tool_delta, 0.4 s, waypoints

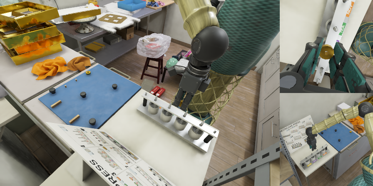R 188 382 334, 0 100 1, 58 -1 82, 25. Camera 567, 5 72 69, 100 -7 0

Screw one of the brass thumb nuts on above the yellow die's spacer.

R380511504500499500475
